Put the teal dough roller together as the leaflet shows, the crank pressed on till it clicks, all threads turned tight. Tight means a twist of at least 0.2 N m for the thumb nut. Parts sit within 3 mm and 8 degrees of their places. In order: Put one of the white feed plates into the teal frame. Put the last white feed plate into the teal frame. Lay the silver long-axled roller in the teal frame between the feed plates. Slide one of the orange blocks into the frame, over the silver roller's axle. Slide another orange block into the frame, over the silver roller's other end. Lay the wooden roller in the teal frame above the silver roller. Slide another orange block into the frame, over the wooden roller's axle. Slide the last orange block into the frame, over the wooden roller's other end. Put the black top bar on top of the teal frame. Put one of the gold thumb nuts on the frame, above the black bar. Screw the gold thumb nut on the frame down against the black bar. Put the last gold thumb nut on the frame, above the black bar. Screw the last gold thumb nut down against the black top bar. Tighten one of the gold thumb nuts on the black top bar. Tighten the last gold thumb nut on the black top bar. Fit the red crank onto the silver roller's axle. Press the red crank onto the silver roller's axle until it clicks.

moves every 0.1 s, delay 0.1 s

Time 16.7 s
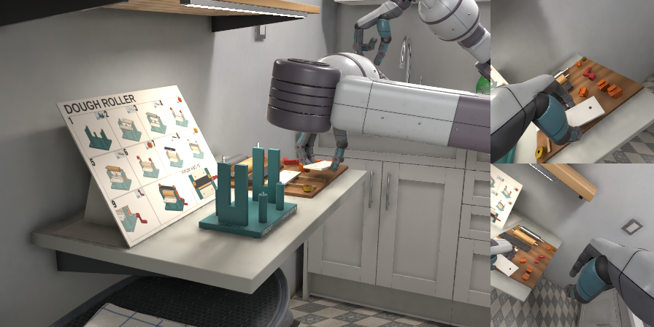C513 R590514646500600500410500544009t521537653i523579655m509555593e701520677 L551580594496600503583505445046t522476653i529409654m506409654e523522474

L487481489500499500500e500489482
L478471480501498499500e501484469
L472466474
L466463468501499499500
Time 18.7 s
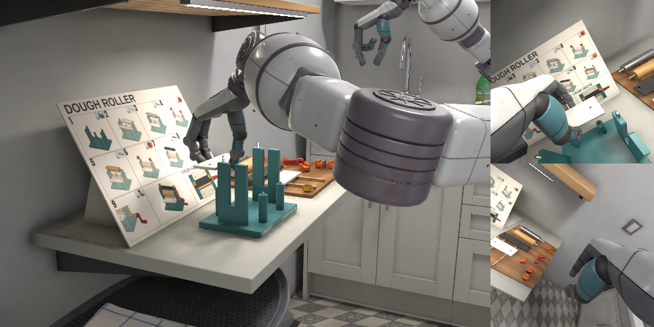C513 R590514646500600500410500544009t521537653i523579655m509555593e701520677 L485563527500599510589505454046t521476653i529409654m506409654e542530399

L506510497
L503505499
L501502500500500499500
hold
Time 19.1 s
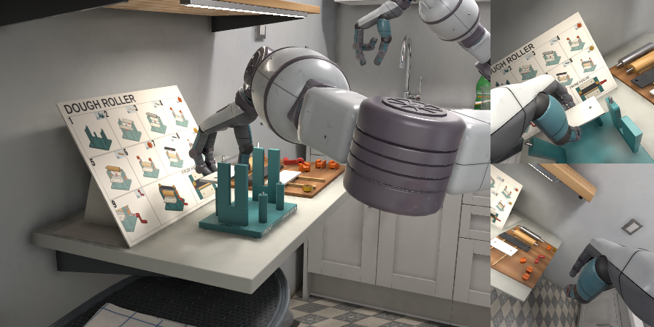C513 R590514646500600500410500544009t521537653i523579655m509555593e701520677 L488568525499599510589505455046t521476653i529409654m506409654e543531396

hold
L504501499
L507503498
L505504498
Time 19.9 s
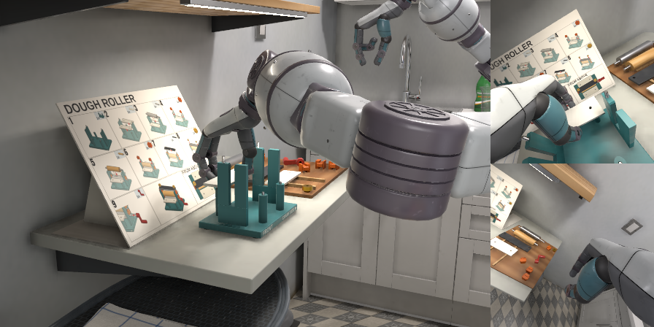C513 R590514646500600500410500544009t521537653i523579655m509555593e701520677 L490571525500599510589505455046t521476653i529409654m506409654e544532395

L500504500
hold
L500501500
hold
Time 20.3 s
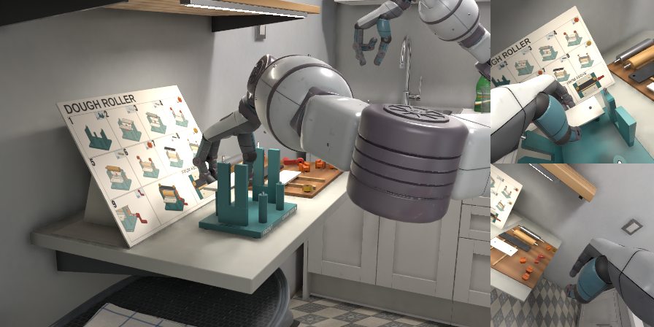C513 R590514646500600500410500544009t521537653i523579655m509555593e701520677 L490572525500599510589505455046t521476653i529409654m506409654e544533395

hold
L500499500t500488498i500507499m500504499
Lt500499500i500501500m500501500
L500499500t500501500i500499500m500499500
hold
Lt500500499i500499500m500499500
Lt500501500i500499500m500499500
Lt500504500i500496500m500495500
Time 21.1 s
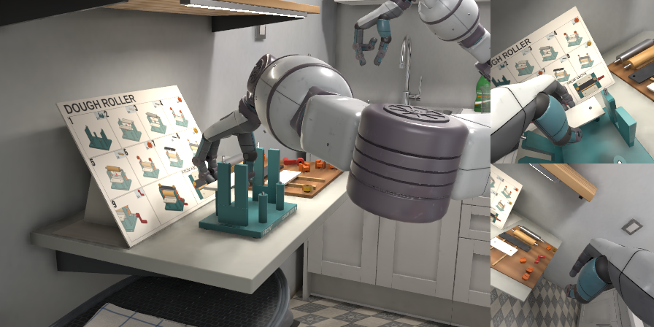C513 R590514646500600500410500544009t521537653i523579655m509555593e701520677 L490572525500599510589505455051t521478653i529407654m505407654e544533395

Lt500504500i500496500m500496500
Li500497500
L500498500t500501500
L500488500i500499500m500499500
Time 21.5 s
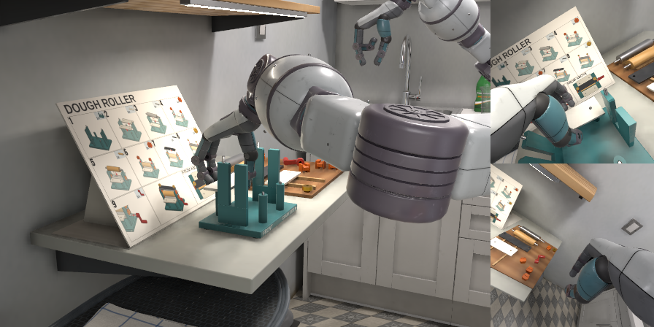C513 R590514646500600500410500544009t521537653i523579655m509555593e701520677 L490572525500599510589505455059t521482653i529403654m505403654e544533395

L501476502499500500500
L504464507i500499500e494483511
L508456515499500500500e491478519
L515456528498499500500e485477529
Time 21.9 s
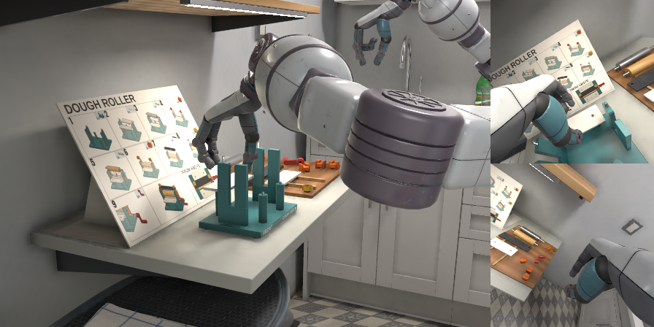C513 R590514645500600500410500544009t521537653i523579655m509555593e701520677 L492557528500600509589504455059t521482653i530402654m505402654e542526399

L523463539e481477540
L527475548497500500500e480477545
L529487551497500500500e481479549
L531500552e483484551
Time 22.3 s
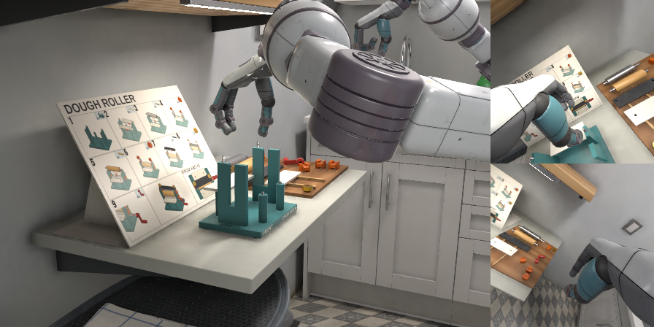C513 R590514646500600500410500544009t521537653i523579655m509555593e701520677 L501546544500600506589503455059t521482653i530402654m505402654e536519412

L531511551498499500500e484490552
L530521549498499500500e485497551
L528528547498500500500e487502550
L527535544498500500500e489506548
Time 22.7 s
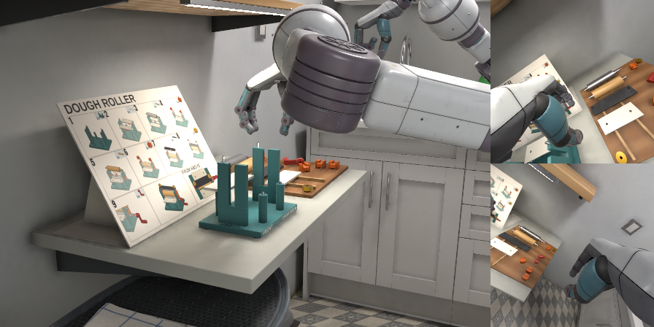C513 R590514646500600500410500544009t521537653i523579655m509555593e701520677 L515552566500600503590501456059t521482653i530402654m505402654e528514435

L525537542498500500500e491508548
L522538537e493511542
L517537530499500500500e495513534
L511532519e497511523
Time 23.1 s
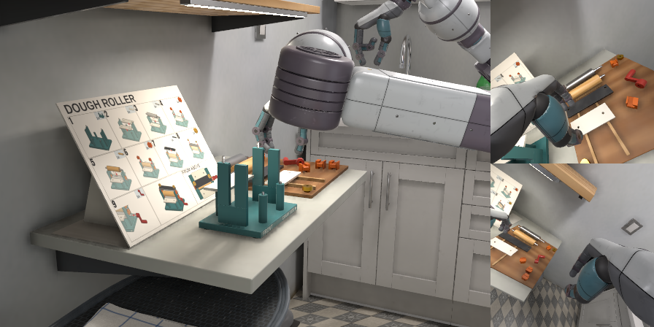C513 R590514646500600500410500544009t521537653i523579655m509555593e701520677 L526570584500600500590500456059t521482653i530402654m505402654e524519459

L506525509
L502517502500500500500
L500512500
L500506500
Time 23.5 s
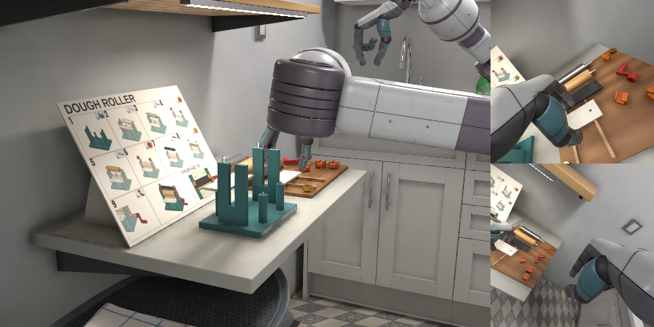C513 R590514646500600500410500544009t521537653i523579655m509555593e701520677 L527578587500600499590499456059t521482653i530402654m505402654e523522462

hold
hold
hold
L500506500
L499512500500499500500
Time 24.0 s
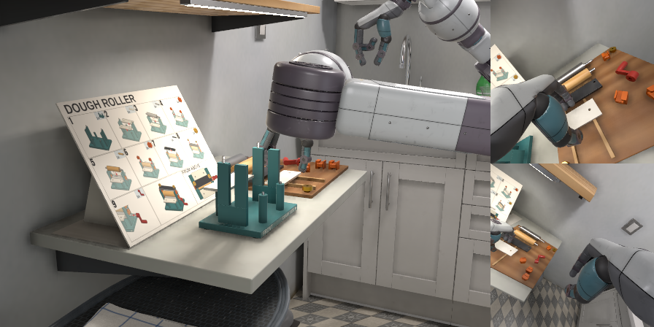C513 R590514646500600500410500544009t521537653i523579655m509555593e701520677 L527579587500600499590499456059t521482653i530402654m505402654e523523462

L499513500
L500509500
L503505500
L505502498
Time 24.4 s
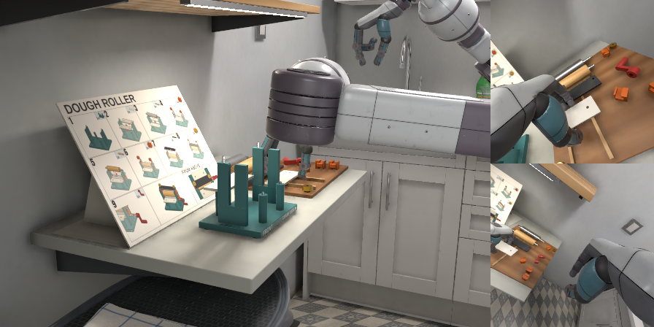C513 R590514646500600500410500544009t521537653i523579655m509555593e701520677 L527584587500600499590499457059t521482653i530402654m505402654e523526462

L508502497500500500500m501499500
L508501496e500498497
L505500497e500496497
L501499499i501500501m500500501
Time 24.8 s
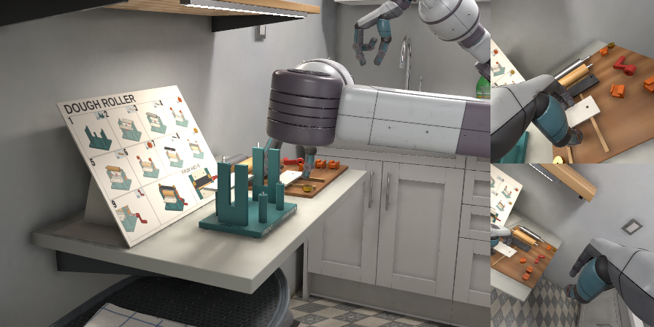C513 R590514646500600500410500544009t521537653i523579655m509555593e701520677 L530584586500600500590500457060t521482653i530402654m506401654e523526462

L498499501
L497501502
L498506501m500501500
L499508500i499500499
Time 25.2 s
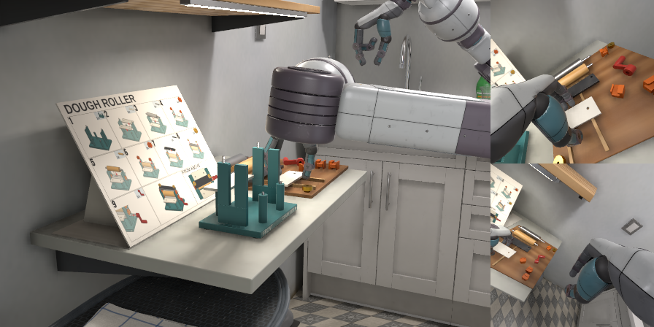C513 R590514646500600500410500544009t521537653i523579655m509555593e701521677 L529584586500600500590500457060t521482653i530402655m506401655e523525462

L500506500
hold
hold
hold
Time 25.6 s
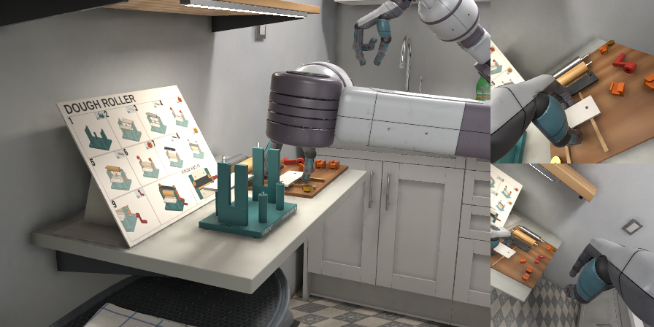C513 R590514646500600500410500544009t521537653i523579655m509555593e701521677 L529586586500600499590500457060t521482653i530402654m506402655e522527462

L499500500500502500500t500497500i500503500m500504499
L499501501500503500500t500495500i500507500m500506499
L499501501i500505500
L499500500500501500500t500496500i500504500m500504500
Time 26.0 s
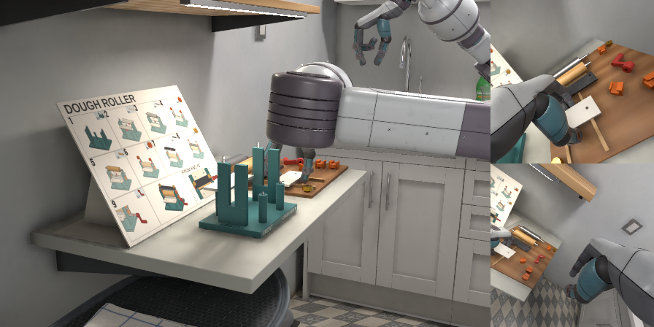C513 R590514646500600500410500544009t521537653i523579655m509555593e701521677 L529586586500600499589500455053t521479653i529406654m506406654e522527462

Lt500497500i500504500m500504500
Lt500501500m500504500
Lt501493500m500501500
Lt501483497i500508498m500503499
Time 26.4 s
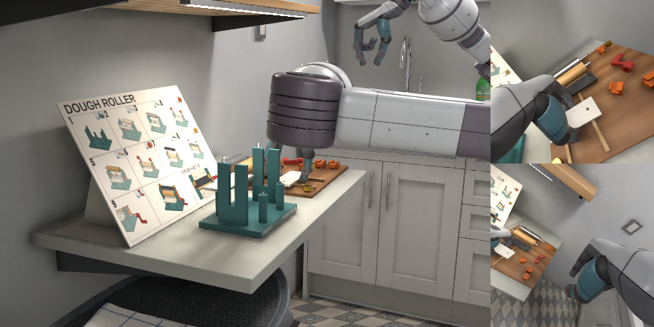C513 R590514646500600500410500544009t521537653i523579655m509555593e701521677 L529586586500600499589500454050t521479653i529409654m506409654e522527461

L500498500t502474495i500512497m500505498
L501488499t502477495i500513497
L502476496t502477495i500516497m500509498e502485495
L505467485e503481484
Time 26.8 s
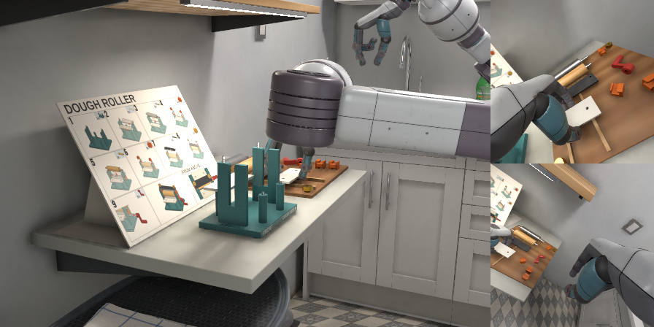C513 R590514646500600500410500544009t521537653i523579655m509555593e701521677 L529583586500600499589500454047t521475653i530409654m506408654e522526461

L508463472e504481472
L511466458e506485461
L512469449500500500500e509485451
L512472445
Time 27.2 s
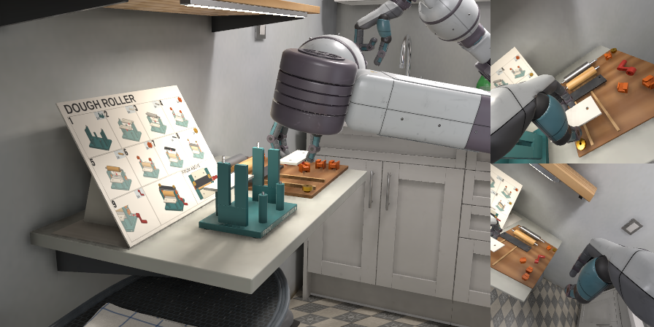C513 R590514646500600500410500544009t521537653i523579655m509555593e701520677 L533568572499600500589500454046t521476653i530409654m506409654e524518450

L511473444
L507474443e518493442
L501476442
L492479442
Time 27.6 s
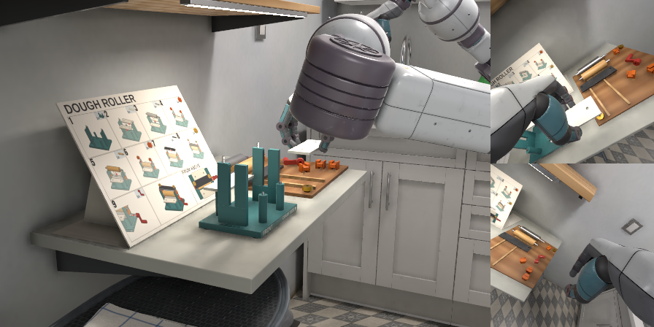C513 R590514646500600500410500544009t521537653i523579655m509555593e701520677 L536557548499600500589501454046t521476653i530409654m506409654e531515426

L483485443e528508439
L474497445
L470510449
L469524460
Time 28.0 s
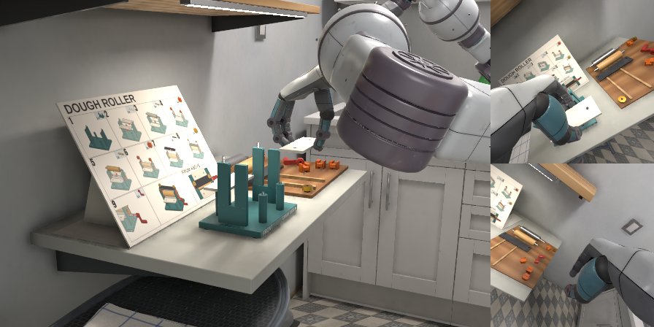C513 R590514646500600500410500544009t521537653i523579655m509555593e701520677 L528553523499600500589501454046t521476653i530409654m506409654e543519400

L470531472
L477529488e510511485
L485523499e502504497
L491515504e498503501
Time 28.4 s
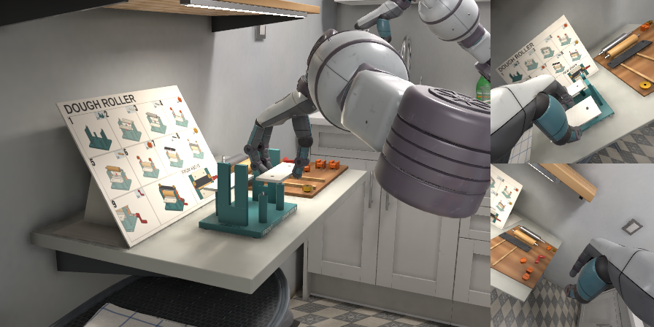C513 R590514645500600500410500544009t521537653i523579655m509555593e701520677 L517565513500600500589500454046t521476653i530409654m506409654e551527387

L494510503e497504504
L497505501
hold
hold
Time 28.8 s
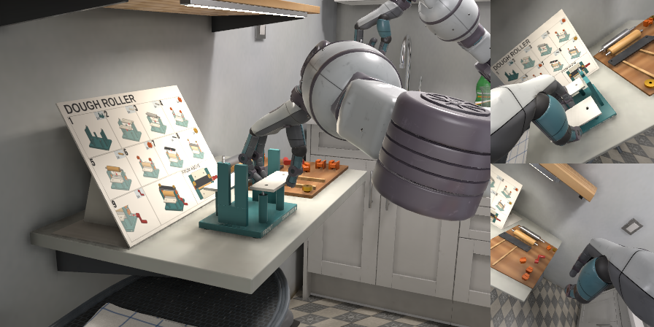C513 R590514646500600500410500544009t521537653i523579655m509555593e701520677 L515568514500600499589500454046t521476653i530409654m506409654e550529388

hold
L497501502500499501500
L495503504
L496504503500499501500
L499505501
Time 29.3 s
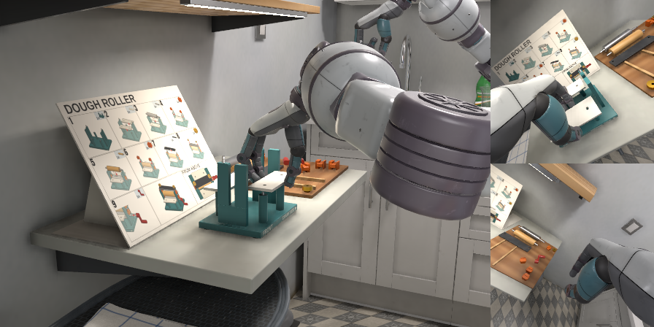C513 R590514646500600500410500544009t521537653i523579655m509555593e701520677 L514569515499600499589501455046t521476653i530409654m506409654e549529388

L500505500
L500504499
L500505500
L500505500
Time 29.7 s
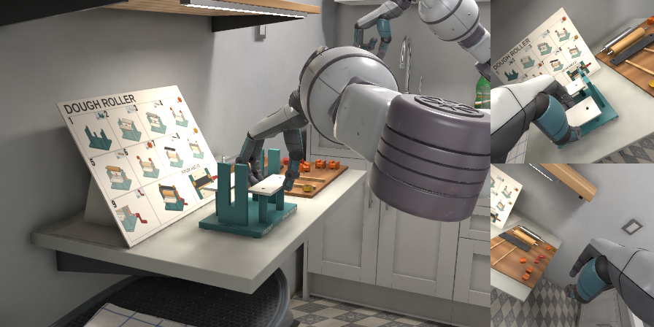C513 R590514646500600500410500544009t521537653i523579655m509555593e701520677 L513571515498600499590501455046t521476653i530409654m506409654e549530388

L500503500
hold
hold
Lt501483497i500512498m500507498
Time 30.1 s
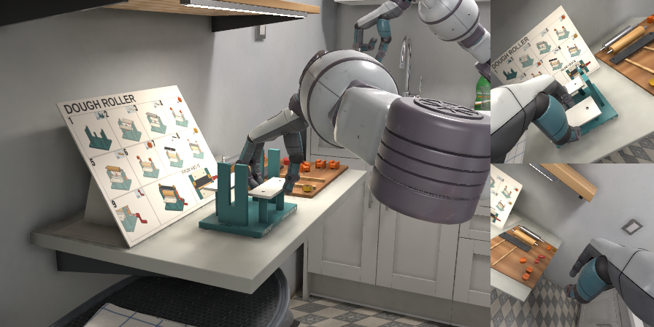C513 R590514646500600500410500544009t521537653i523579655m509555593e701520677 L513572515498600499590501455047t521476653i530409654m506409654e549530388

L500499500t500494499i500504499m500502499
Lt500501500i500499500m500499500
hold
Li500499500m500499500
Lt500501500i500499500m500499500
Lt500502500i500497500m500497500
Lt500504500i500496500m500496500
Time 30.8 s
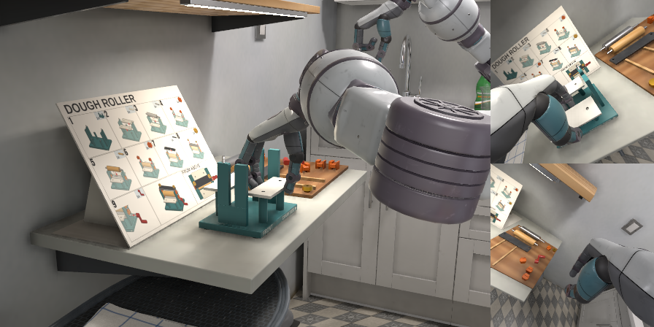C513 R590514646500600500410500544009t521537653i523579655m509555593e701520677 L513572515498600499590501455051t521478653i530407654m506406654e549530388

Li500497500m500497500
L500498500t500497500i500502500m500502500
L501488501t500494500i500505500m500505500
L502476503m500505500
